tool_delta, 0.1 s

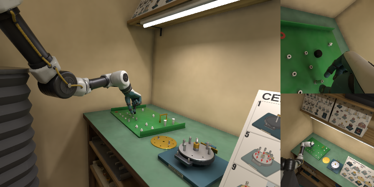R -32 270 878, 18 98 -9, 44 0 90, 8, tips 15 30 124, 15 63 125, 7 44 74, -10 40 66, -22 39 59. Base. Camera 323, 1 19 98, 100 -4 0

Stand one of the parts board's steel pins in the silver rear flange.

R502500512500500500499t500499500i500499500m500500500r500500500l500500500 B500500500
